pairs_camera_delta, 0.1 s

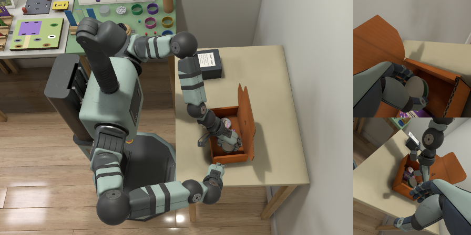R 127 221 1228, 6 46 89, 30 -85 42, 55, tips 13 6 105, 17 73 105, 4 74 106, -10 74 102. L 207 118 1391, 5 47 88, -96 -22 17, 43, tips 13 -13 104, 18 -67 105, 3 -70 105, -11 -66 102. Base. Camera 2155, -5 -47 -88

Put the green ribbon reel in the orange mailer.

R: position x=+0 y=+0 z=+0 grip=+1 thumb thumb_x=+0 thumb_y=-1 thumb_z=-1 index index_x=+0 index_y=+0 index_z=+0 middle middle_x=+0 middle_y=+0 middle_z=+0 ring ring_x=+0 ring_y=+0 ring_z=+0 | L: position x=+5 y=+11 z=+24 rotation rx=-0.1 ry=+0.2 rz=+0.0 grip=-15 thumb thumb_x=-1 thumb_y=-11 thumb_z=-2 index index_x=+0 index_y=+4 index_z=+0 middle middle_x=+0 middle_y=+6 middle_z=-1 ring ring_x=+0 ring_y=+2 ring_z=+0 | base forward=+0 left=+0 turn_left=+0.0
